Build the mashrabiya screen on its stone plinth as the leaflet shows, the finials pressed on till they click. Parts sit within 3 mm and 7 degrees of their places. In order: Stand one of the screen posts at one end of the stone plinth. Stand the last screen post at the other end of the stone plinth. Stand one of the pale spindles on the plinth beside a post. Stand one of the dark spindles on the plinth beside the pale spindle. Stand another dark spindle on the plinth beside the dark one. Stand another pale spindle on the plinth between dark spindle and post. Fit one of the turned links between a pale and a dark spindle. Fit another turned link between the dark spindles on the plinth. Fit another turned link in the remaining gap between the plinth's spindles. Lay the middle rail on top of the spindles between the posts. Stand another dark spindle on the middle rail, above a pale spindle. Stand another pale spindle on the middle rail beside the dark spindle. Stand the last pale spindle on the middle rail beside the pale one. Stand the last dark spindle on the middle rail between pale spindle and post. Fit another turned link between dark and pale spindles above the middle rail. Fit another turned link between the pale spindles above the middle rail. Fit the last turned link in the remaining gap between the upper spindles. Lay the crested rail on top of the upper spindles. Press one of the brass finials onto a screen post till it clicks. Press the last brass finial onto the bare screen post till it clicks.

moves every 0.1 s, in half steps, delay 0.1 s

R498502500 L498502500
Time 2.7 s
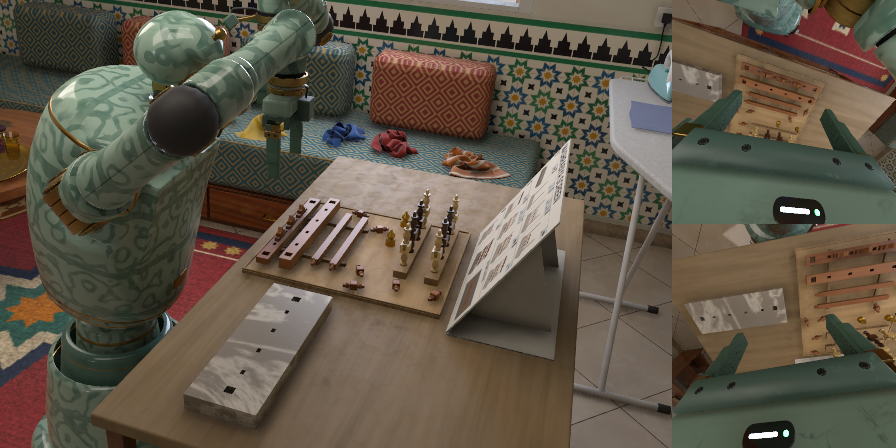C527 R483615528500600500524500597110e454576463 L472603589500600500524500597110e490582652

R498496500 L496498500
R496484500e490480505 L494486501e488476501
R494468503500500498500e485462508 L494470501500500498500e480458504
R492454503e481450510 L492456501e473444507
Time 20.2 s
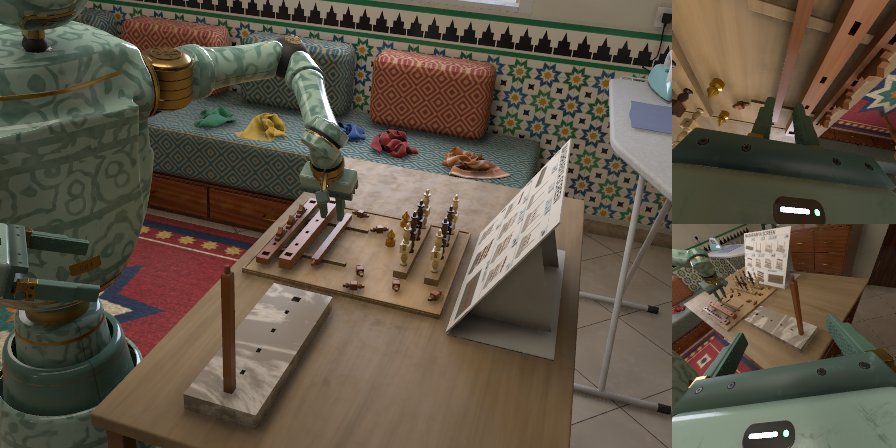C527 R427619441586532540542500409110e309599418 L508667582513592537405500532027e479596633

L518506536519500494500
hold
hold
L502504504
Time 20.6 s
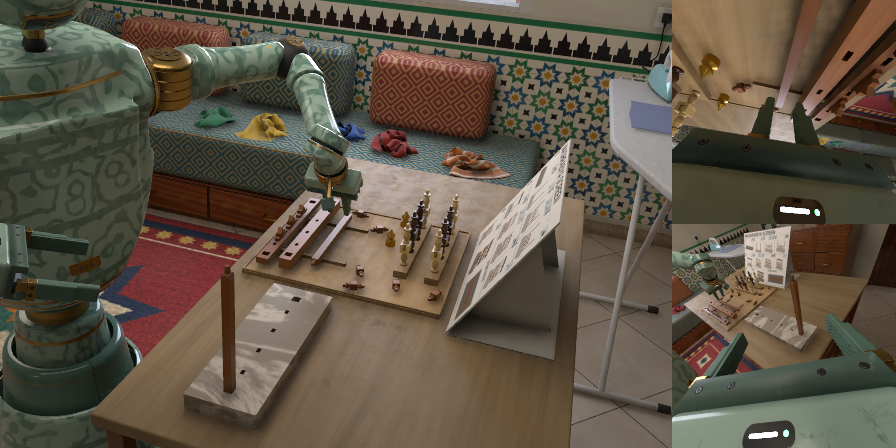C527 R427619441586532539542500409110e309599418 L511667588516587547405500531027e480597632

L502508504
L502524504
L502542504
L502554504
L500558502
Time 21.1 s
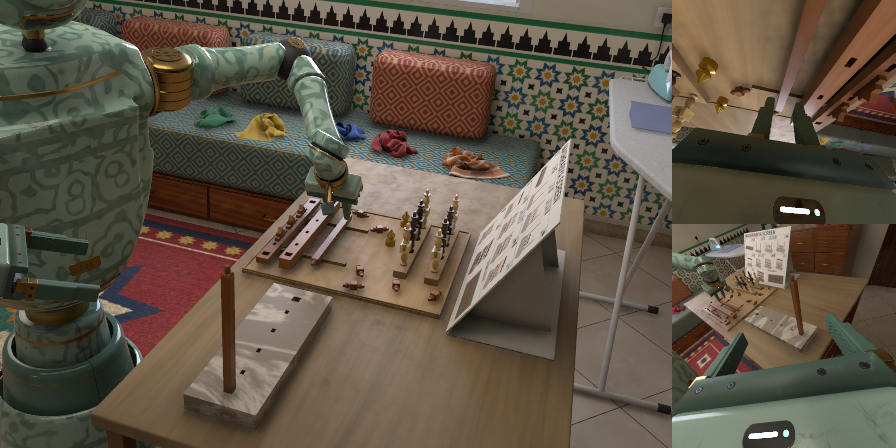C527 R427619441586532539542500409110e309599418 L512671588516586548405500531027e481597631

L500550502
L500540502498502500500
L500524504
hold
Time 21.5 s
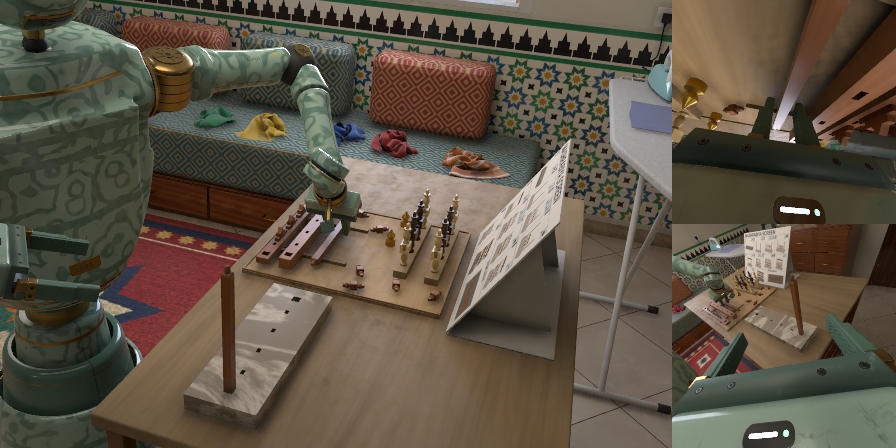C527 R427619441586532539542500409110e309599418 L512680588516586548405500532027e484599628

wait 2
L502504502
hold
L502506502
L502506500
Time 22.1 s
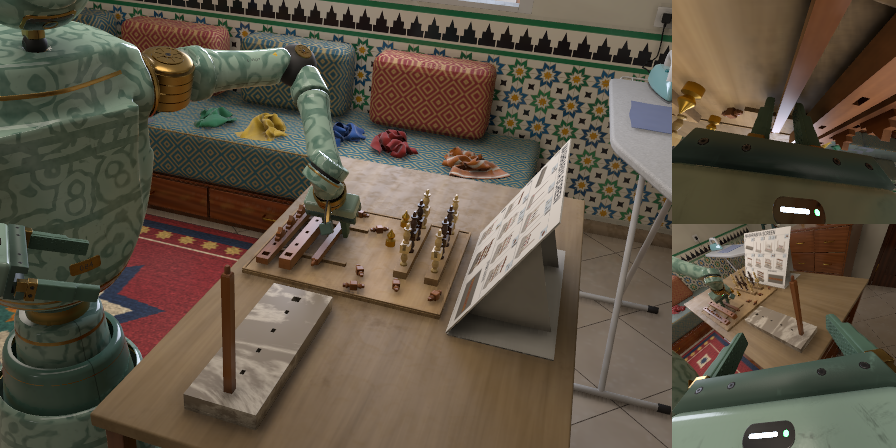C527 R427619441586532540542500409110e309599418 L512681588516587547405500532027e484599628

hold
hold
hold
L500506504500500500473
hold
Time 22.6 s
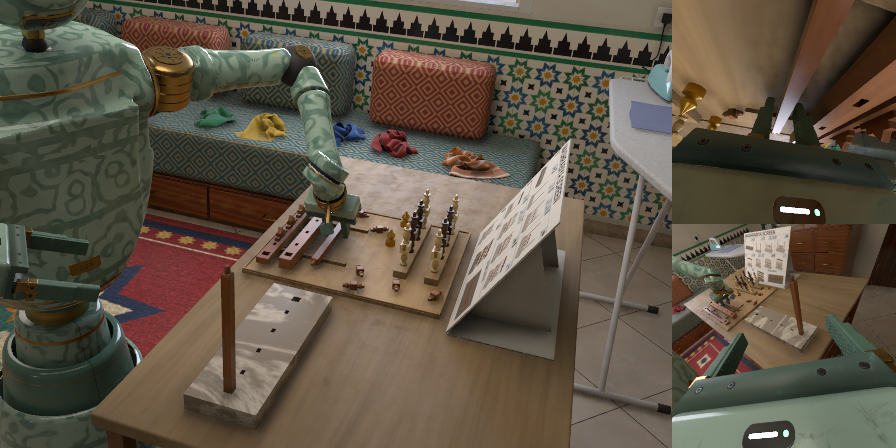C527 R427619441586532540542500409110e309599418 L512681588516587547405500532027e484600627

hold
hold
L502492502
L502472498496500500500
L506456481487500505500
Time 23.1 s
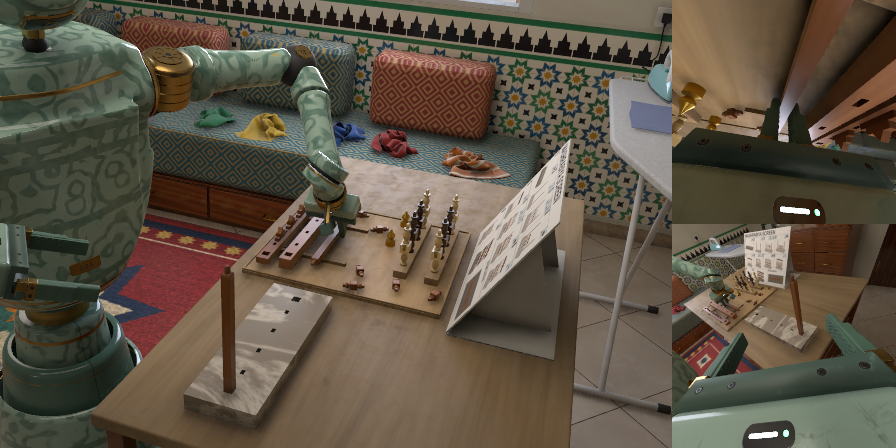C527 R427619441586532540542500409110e309599418 L512680588516587547405500532013e484599628

L510448459471502511500
L509448435457502515500
L505452419452502517500
L502456407450502520500
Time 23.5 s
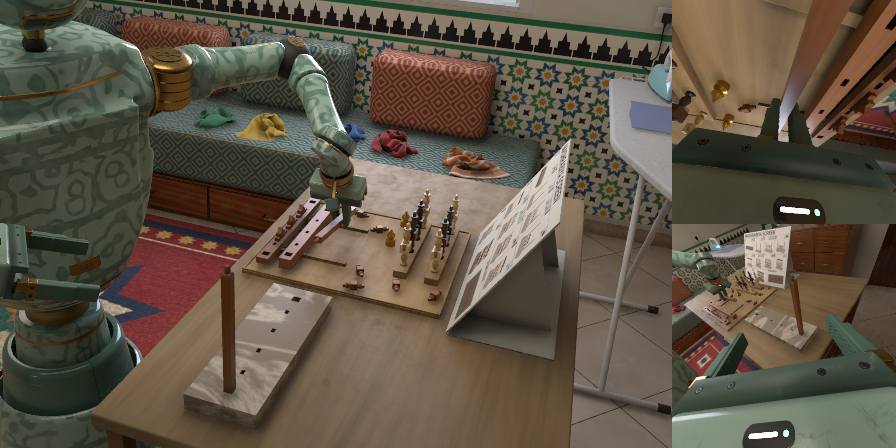C527 R427619441586532540542500409110e309599418 L513669579511595530406501533013e480597632

L497460398448502520500
L491464394448504520500
L487468399448502520500
L483474403448502520500
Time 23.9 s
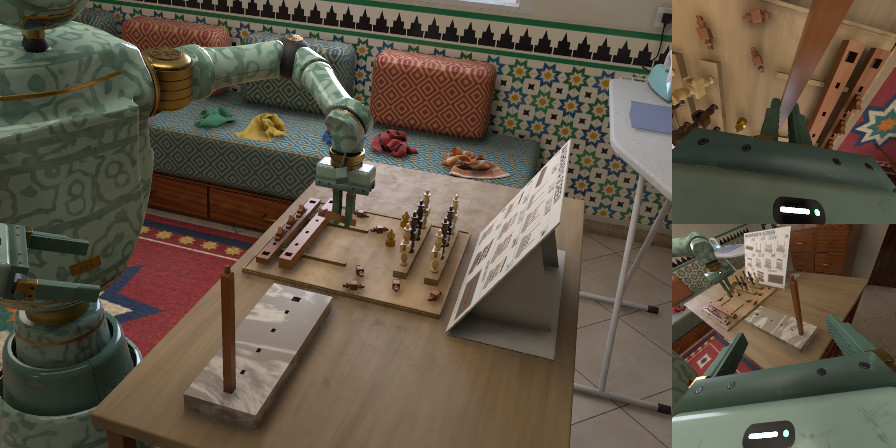C527 R427619441586532540542500409110e309599418 L512660558499600495406500534013e481596631

L478480410446502520500
L475486416446500522500
L471490423446498522500
L468494425446498520500
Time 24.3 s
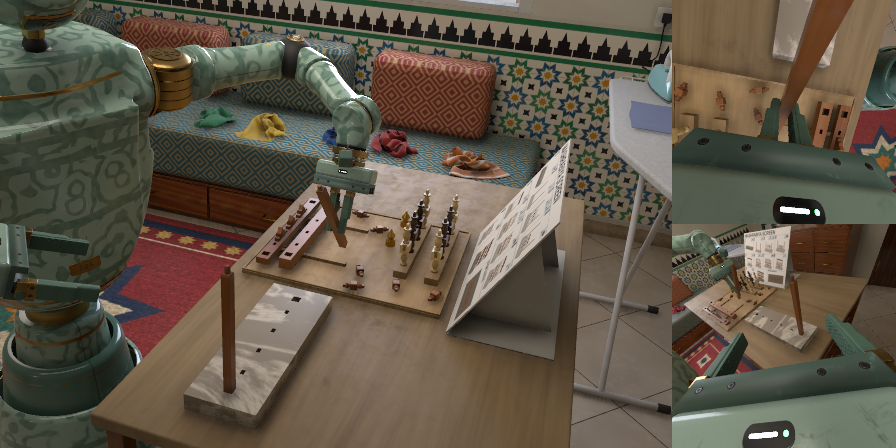C527 R427619441586532540542500409110e309599418 L508654539485590460406500535013e482596630

L464496427448498520500
L456500430450496520500
L448506431454496519500
L449512439461496514500
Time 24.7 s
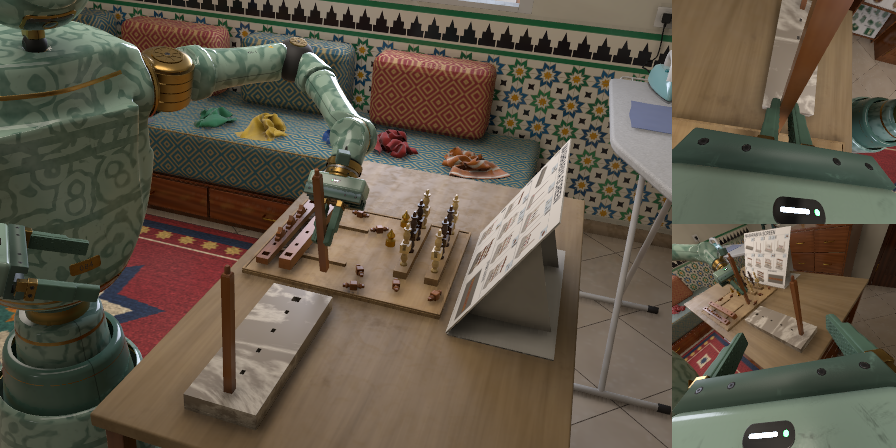C527 R427619441586532539542500409110e309599418 L501653523475568431406500534013e483597629

L459514456475498511500
L473514477487498507500
L487512495494500503500
hold
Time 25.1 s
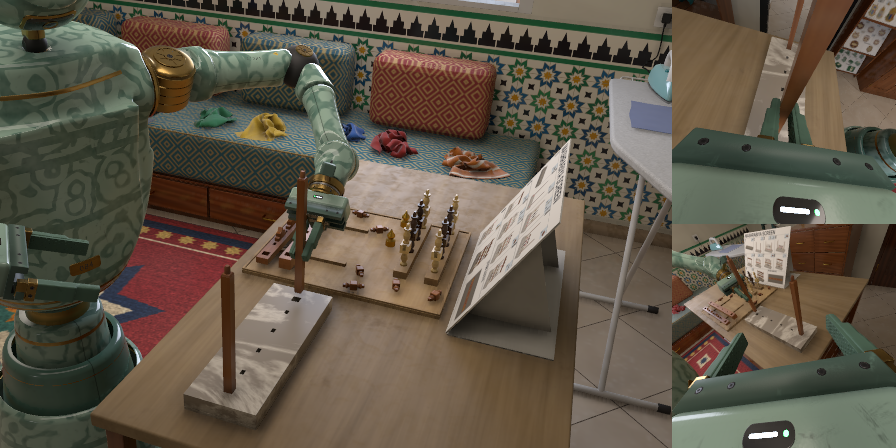C527 R427619441586532539542500409110e309599418 L492654512473551419405500532013e485600626

hold
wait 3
L501504508
hold
hold
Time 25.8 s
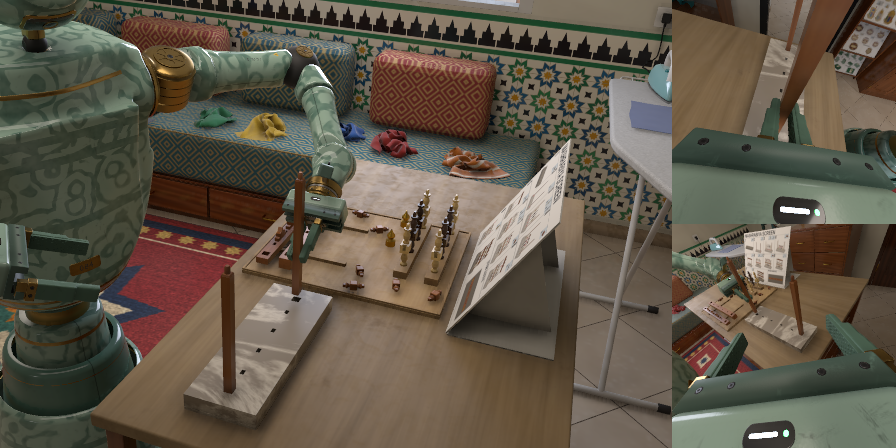C527 R427619441586532540542500409110e309599418 L491654512473550418405500532013e485600626

hold
L503512506498500500500
L503516506
L503522506
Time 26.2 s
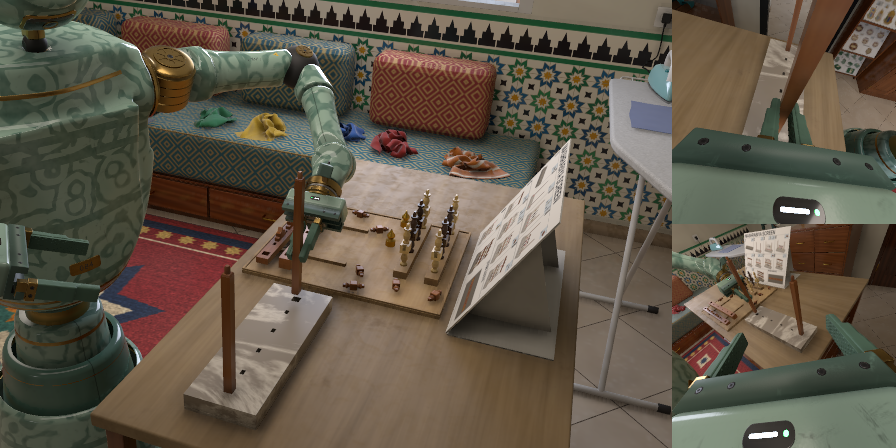C527 R427619441586532540542500409110e309599418 L491654512473550418405500532013e485600626

L503526506
L501530508e521512470
L501534508e521512470
L501536506e523510467
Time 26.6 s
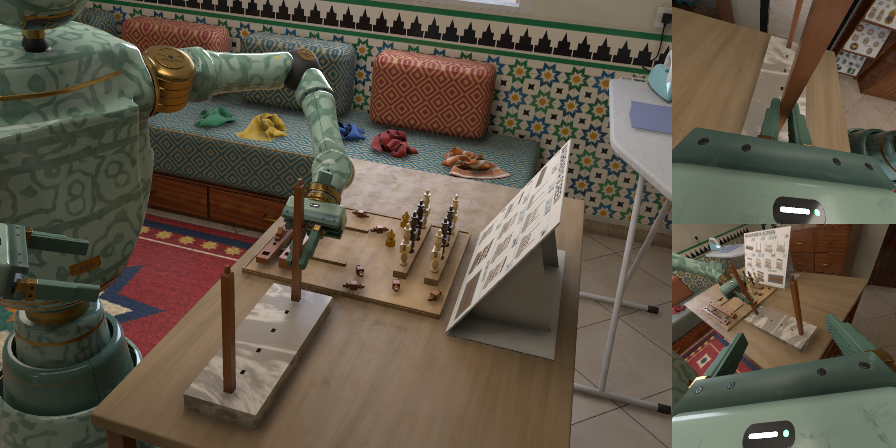C527 R427619441586532540542500409110e309599418 L491658512473550418405500532013e486601625

L501536506e521512470
L501524508
hold
hold
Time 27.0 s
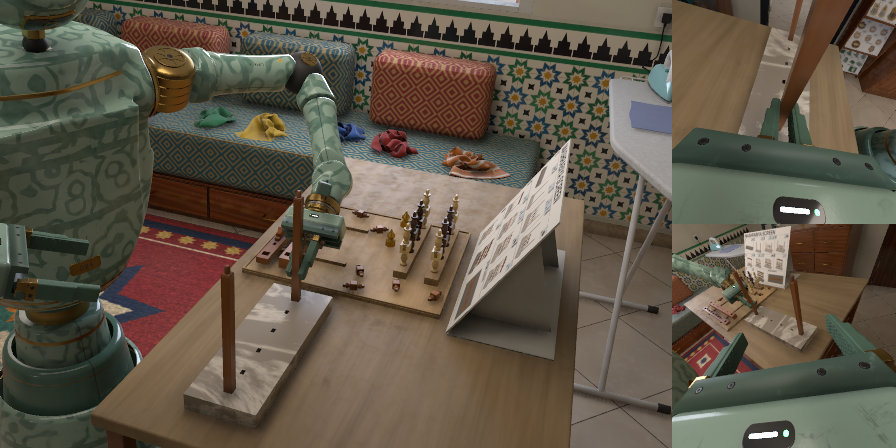C527 R427619441586532540542500409110e309599418 L491663512473550418405501532013e487602623

L501508506500500502521
hold
hold
hold
